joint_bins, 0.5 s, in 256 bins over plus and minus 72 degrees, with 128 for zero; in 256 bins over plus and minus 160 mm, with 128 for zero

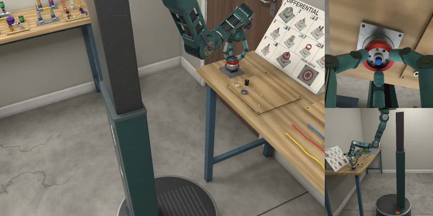R joints -23 17 87 32 -81 126, 454 224 75, -1 -1 -100, -20 -98 1, 38, tips 0 -27 152, 23 14 152, -24 14 152. Torso joints 826. Base. Camera -255 -895 830, 23 75 -63, 94 -35 -6

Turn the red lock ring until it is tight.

128 128 133 126 125 133 66 128 128 128 128 128 128 128 128 128 128 128 128 128
